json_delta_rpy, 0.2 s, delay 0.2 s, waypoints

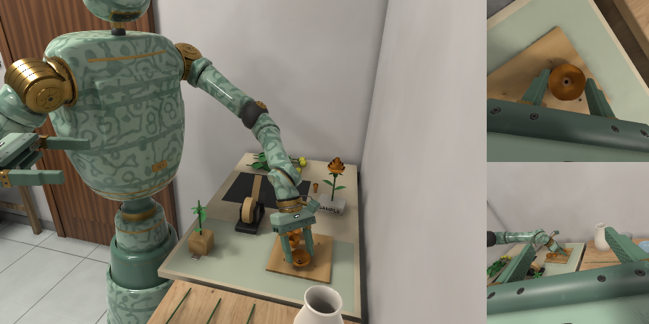R 345 -343 398, 77 64 -7, 64 -77 -5, 110. L 612 52 39, 39 -23 -89, -50 -87 0, 56. Base. Camera 879 -581 626, -52 74 -42, 82 58 -1

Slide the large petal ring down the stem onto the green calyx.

{"right": {"position": {"x": -0.3, "y": 0.1, "z": 0.5}}, "left": {"position": {"x": -37.1, "y": -15.2, "z": 50.9}, "rotation": {"roll": -0.1, "pitch": 0.2, "yaw": 0.4}, "grip": 0.48}, "base": {"forward": 0.0, "left": 0.1, "turn_left": 0.0}}
